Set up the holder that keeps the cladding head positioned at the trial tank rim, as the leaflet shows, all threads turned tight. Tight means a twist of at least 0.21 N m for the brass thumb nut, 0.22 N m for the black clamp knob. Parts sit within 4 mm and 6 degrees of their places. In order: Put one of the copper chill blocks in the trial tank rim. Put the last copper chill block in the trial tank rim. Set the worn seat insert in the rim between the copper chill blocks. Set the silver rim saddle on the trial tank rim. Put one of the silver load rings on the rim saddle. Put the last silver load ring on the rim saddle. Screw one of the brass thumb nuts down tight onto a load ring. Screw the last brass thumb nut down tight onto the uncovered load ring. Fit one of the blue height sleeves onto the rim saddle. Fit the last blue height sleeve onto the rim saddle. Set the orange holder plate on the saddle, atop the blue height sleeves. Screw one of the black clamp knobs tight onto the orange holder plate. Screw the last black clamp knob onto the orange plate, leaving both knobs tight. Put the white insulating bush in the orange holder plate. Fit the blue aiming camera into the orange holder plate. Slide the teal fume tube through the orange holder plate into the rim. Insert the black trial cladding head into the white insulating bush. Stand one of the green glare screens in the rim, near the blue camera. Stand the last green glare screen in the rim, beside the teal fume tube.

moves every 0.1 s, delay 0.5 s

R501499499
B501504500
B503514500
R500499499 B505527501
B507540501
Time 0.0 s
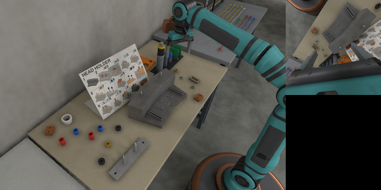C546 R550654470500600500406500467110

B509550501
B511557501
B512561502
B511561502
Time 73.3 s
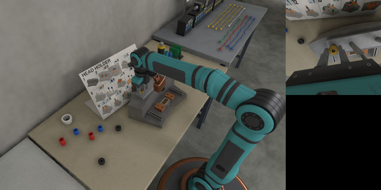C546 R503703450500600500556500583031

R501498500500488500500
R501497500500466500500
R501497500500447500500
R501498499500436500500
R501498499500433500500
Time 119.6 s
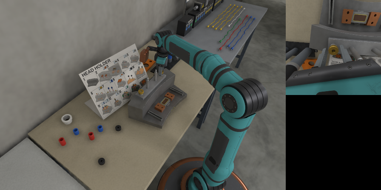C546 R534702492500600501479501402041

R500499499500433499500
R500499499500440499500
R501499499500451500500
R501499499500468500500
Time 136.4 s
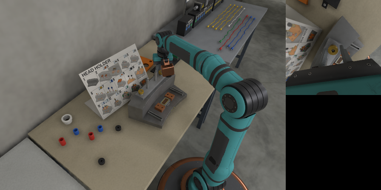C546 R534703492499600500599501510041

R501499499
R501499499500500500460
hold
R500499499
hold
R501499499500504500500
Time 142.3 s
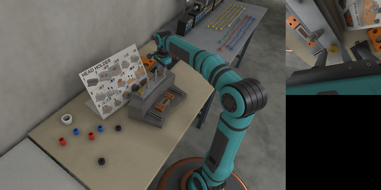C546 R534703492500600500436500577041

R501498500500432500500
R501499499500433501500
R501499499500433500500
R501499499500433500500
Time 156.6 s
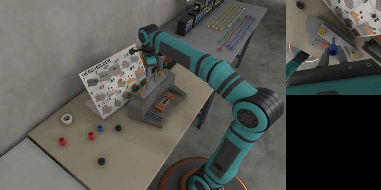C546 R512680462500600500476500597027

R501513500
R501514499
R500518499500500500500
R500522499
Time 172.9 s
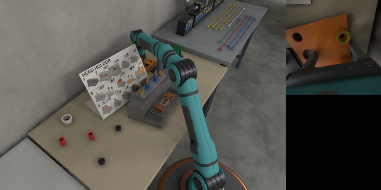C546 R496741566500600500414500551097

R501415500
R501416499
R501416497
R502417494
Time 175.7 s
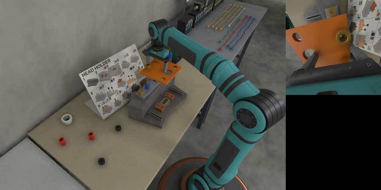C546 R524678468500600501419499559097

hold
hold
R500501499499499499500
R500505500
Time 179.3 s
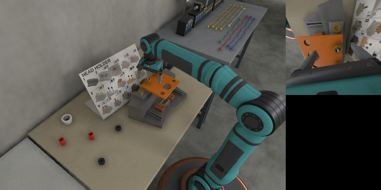C546 R512689458500600501409500541099

R447523439499467501500
R452523436499467501500
R459523432499467501500
R464523429499466501500
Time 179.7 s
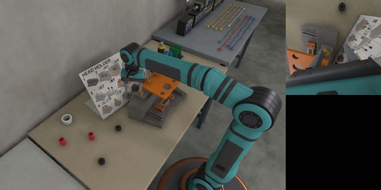C546 R490695442501600500400501505064

R471524425499466501500
R476524423499467501500
R481525422499467501500
R484526423499468501500
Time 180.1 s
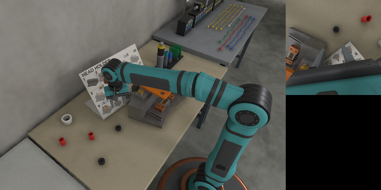C546 R471703421501600500406501466050

R486530427499470501500
R488533433499473501500
R490536446498478500500
R493535460498484500500
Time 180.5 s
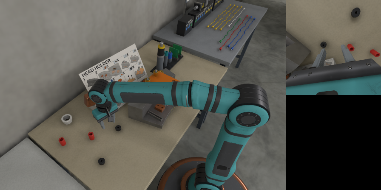C546 R461711396501600501427501432050

R497530477499491500500
R499522488499496501500
R501513496
hold
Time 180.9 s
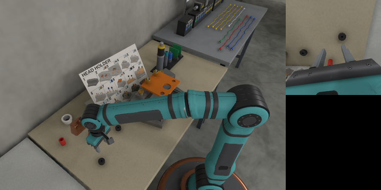C546 R456721371501600501455501411050

hold
R501499499500500500500
hold
hold
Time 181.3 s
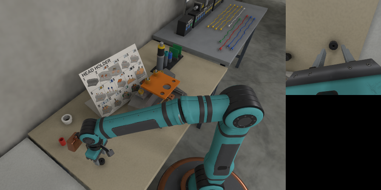C546 R454731363501600500465500406050

R501503500
R501508500501500501500
R501513500
R501514500
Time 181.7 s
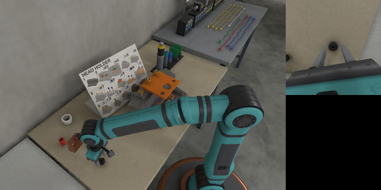C546 R454732363501600499465500406050

R502513500
R502510500
R501505499
R501502499500500500460
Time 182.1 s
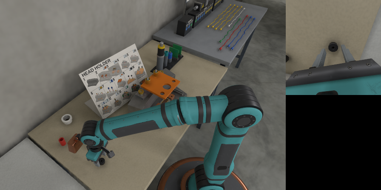C546 R454734363500600500465500406050

R501500499500500500460
R501499500500500500460
hold
R501498500
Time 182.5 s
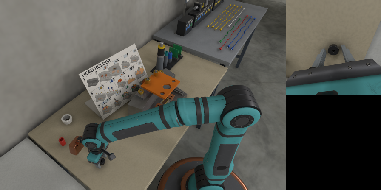C546 R454739363500600500465500406050

R501492500
R502484501500499500500
R505470506500495500500
R509458513500491500500
R517449526500482500500
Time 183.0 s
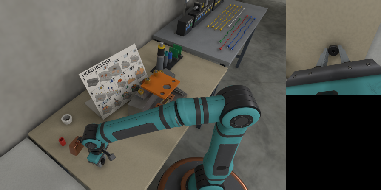C546 R454739363500600500465500406033

R523447537500474500500
R530450548500467500500
R533455555500463500500
R536460560501460500500
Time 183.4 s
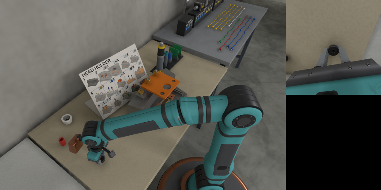C546 R455733365500600500468500405033

R537463562501458500500
R538465563501457499500
R539465563501457499500
R539466563501457499500
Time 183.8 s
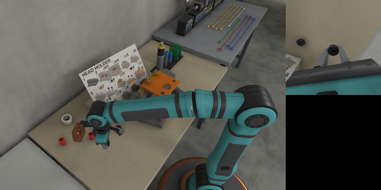C546 R463716378500600500499500400033

R538466563501457500500
R538465564501457500500
R538466564501457499500
R538466564501457499500
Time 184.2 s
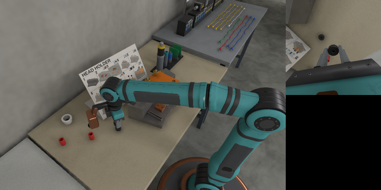C546 R475703399499600499547500412033

R538467564501457499500
R538468563501458499500
R537471561502459499500
R534478557502462499500
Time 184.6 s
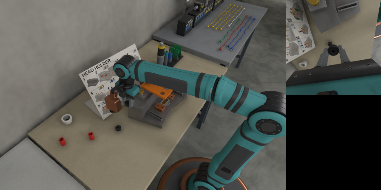C546 R488692421499600499585501447033

R531486550501466499500
R524498540501473499500
R518508530501480499500
R511514518501488499500
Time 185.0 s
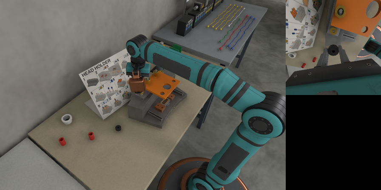C546 R500681443499600499600501496032

R506515509
R502510502
R501505500
hold
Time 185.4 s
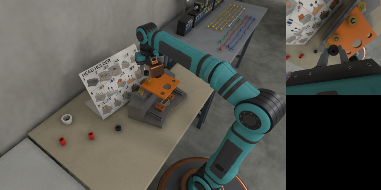C546 R510677459499600499594501534032

hold
hold
hold
R500503499
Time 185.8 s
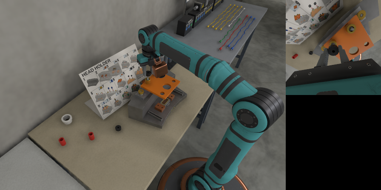C546 R512681462500600500591500541032

R499507499500500501500
R499510499
R500510500
R501510499
R501509499
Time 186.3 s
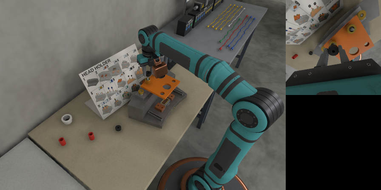C546 R512682463500600500591500541032

hold
R500503500
hold
hold
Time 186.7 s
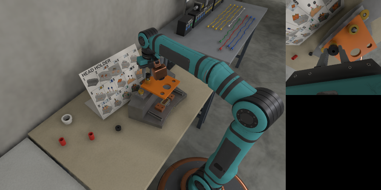C546 R512685463500600500591500541032

R500501500500523500500
R500501500500546500500
R500501500500563500500
R500501500500568500500
R500501500500570500500
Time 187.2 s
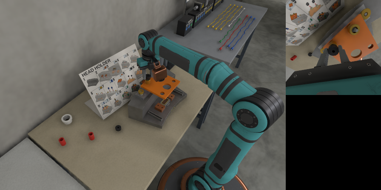C546 R512687463500600500591500541032

R500501500500570500500
R501501500500570500500
R501501500500570500500
R501501499500570500500
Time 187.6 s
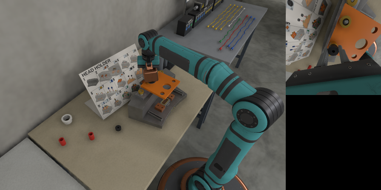C546 R512687463500600500599500490032

R501501499500570500500
R500501499500570500500
R500501499500570500500
R500501499500570500500
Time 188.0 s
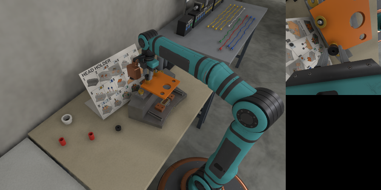C546 R512687463500600500559500420032

R500501499500570500500
R500501499500570501500
R500501499500570501500
R500501499500570501500
